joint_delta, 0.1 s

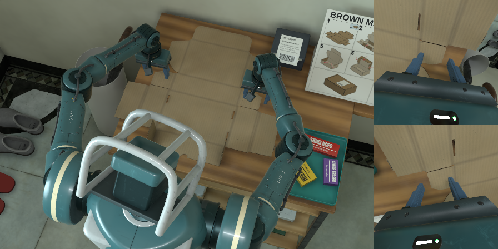R joints 72 17 -75 49 74 -85 30, 606 -157 45, -1 6 -100, 0 100 6, 60. L joints 83 21 -102 48 99 -74 25, 610 193 47, -1 -7 -100, 2 100 -7, 60. Torso joints 332. Base. Camera -292 -230 1613, 42 15 -89, 28 -96 -3

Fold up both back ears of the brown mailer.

R492489499478496512490500 L487497501488497509492500 B500500500
